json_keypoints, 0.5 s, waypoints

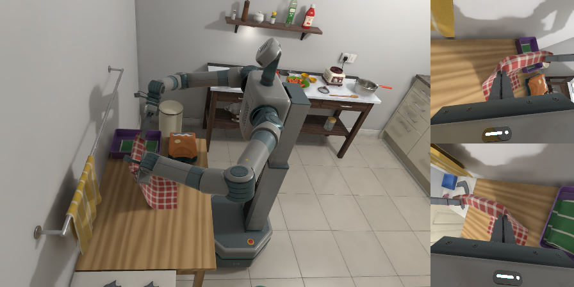R 649 82 275, 22 58 -78, 20 -81 -55, 2. L 636 330 273, 28 -56 -78, -11 -83 55, 2. Base. Camera 486 1224 1238, -14 -75 -65, -99 7 13
{"right": {"points": [623.1, 11.8, 368.6, 647.0, 90.7, 280.7, 651.3, 72.8, 268.6]}, "left": {"points": [602.9, 397.0, 367.5, 635.1, 321.2, 279.5, 637.4, 339.4, 267.4]}, "base": [0.0, 0.0, 0.000]}

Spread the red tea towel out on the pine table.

{"right": {"points": [653.3, 18.8, 356.8, 692.8, 92.2, 269.9, 694.0, 75.6, 258.7]}, "left": {"points": [634.9, 396.0, 355.8, 682.1, 326.9, 269.2, 681.4, 343.9, 257.7]}}
